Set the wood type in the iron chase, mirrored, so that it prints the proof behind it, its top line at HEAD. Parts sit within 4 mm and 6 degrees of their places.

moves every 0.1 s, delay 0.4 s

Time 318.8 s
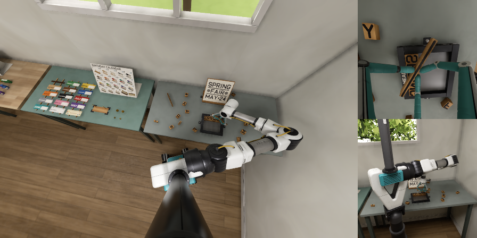C569 R588770347498600498444497417013t500486667i510507666m489507666e635655281

R492502496500492500500
R496500498
Ri499497499m502498499
hold
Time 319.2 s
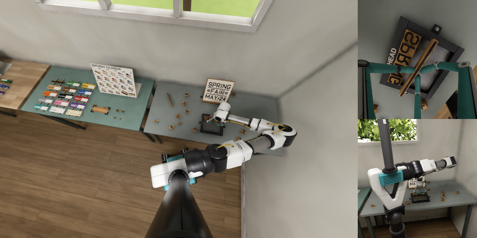C569 R578774342498600496478496402013t500486667i509507666m490507666e634658285

hold
hold
hold
hold
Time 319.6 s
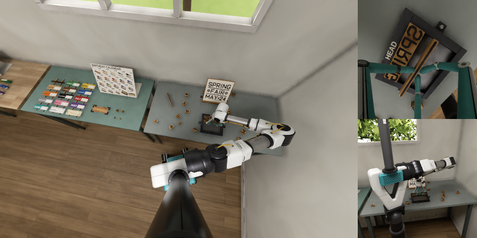C569 R577774342499600496483496401013t500486667i509507666m490507666e633659285

R501504499501501503500
R503508500502502505500
R503511499502502505500
R502509499502501504500
R502506499
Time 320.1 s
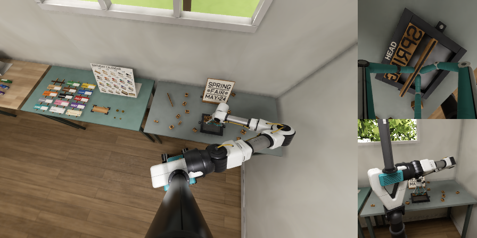C569 R577775342498600496483496402013t500486667i509507666m490507666e634659285

R504503499
R503501498
R502501498500500499500
R501503498499500496500
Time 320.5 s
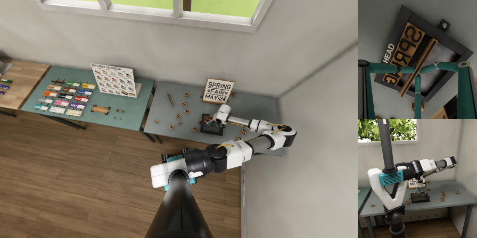C569 R578779342492600498481497402013t500486667i509507666m490507666e634658284

R500505498499500494500
R499506499499500494500
R499506499
R499505499500500497500
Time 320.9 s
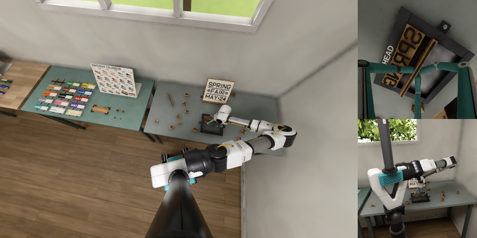C569 R579780343494600498482497402012t500486667i508507666m490507666e634658284

hold
hold
hold
Rt500503499i500498499m500498499
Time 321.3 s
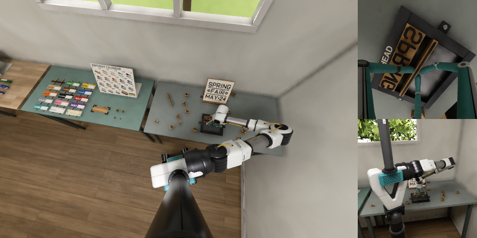C569 R579782343499600498482497402012t500486667i508507666m490507666e633661287

Rt500501500i500499500m500499500
Rt500499500i501500500m499500500
Ri501501500m499501500
Rt500498500i502501500m498501500
hold
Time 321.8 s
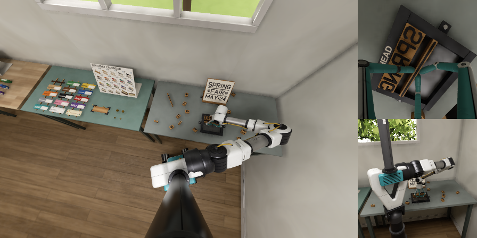C569 R579782343500600498481498402012t500486667i508507666m491507666e633661287

hold
R499496499
R499494499501500500500
R498492499507500499500i502501500m499500500
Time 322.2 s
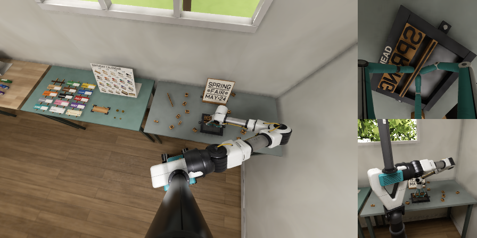C569 R579782343500600498481498402015t500484666i510508666m489509666e633661287

R498492498514499498500t500498500i505502501m496501501
R498493497519499497500t500497500i506502501m495501501
R498494497521499497500t500497501i504501501m496501501
R497496498520499497500t500495501i505501501m495502501
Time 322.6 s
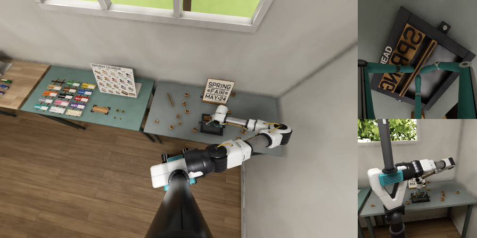C569 R579781343500600499481499402017t500484667i510508666m488509666e633660286

R497497499517499498500t500497501i503501501m497502501
R498498500512499499500t500493500i507504500m493504500
R499499500508500499500t500498500i502501500m498501500
Rt500494500i506503500m494503500
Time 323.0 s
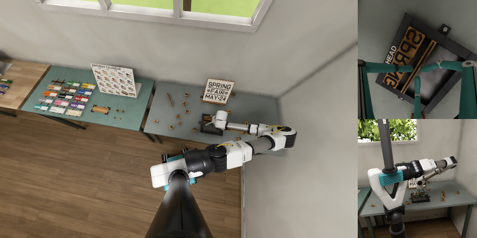C569 R579779344504598520483521404026t500480667i516510667m483510667e635657281

Rt500491512i508505512m492505512
R499499500
hold
hold
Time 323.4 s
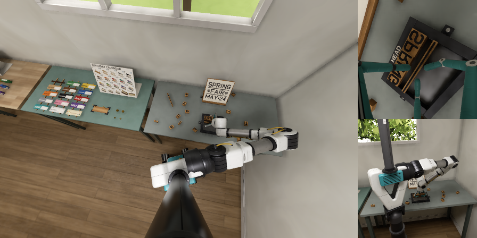C569 R579779345506594534484535408038t500475668i522513667m478513667e635656280

hold
R500500501502500500500
R500500503504500499500
R501501506505500499500
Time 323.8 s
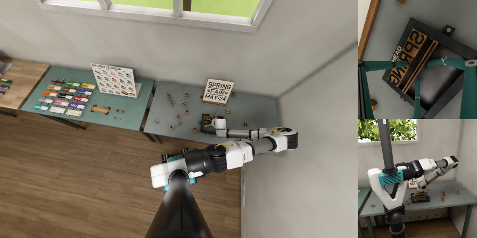C569 R579779345506594535484535408057t500465680i530518679m470518679e635657280

R501500509505500499500
R501500510
R501499509
R500498507501500500500
R500498504
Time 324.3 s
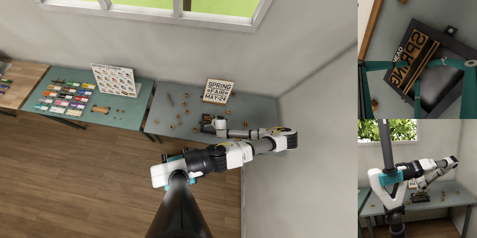C569 R579779347506592539484539409057t500465680i530518679m470518679e635657280

hold
hold
hold
R499497498
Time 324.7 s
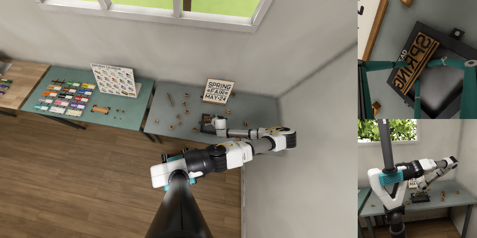C569 R580779351507591541484541410057t500465680i530518679m470518679e635658281

R498494497499500499500
R499487497496500500500
R497481499493500501500
R490475501493505501500
R480474504495511501500
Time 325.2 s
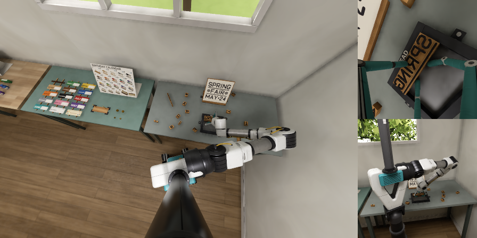C569 R580779351507591541484541410057t500465680i530518679m470518679e635658281

R465481508495521501500
R451489511495531502500
R436496513494540503500e466552565
R425498512494547503500
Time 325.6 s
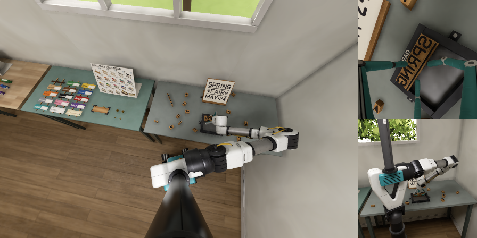C569 R578773351507594534481535408057t500465680i530518679m470518679e635657281

R420497509494550504500
R418497503495552505500
R419497496496553506500
R420498490497553507500
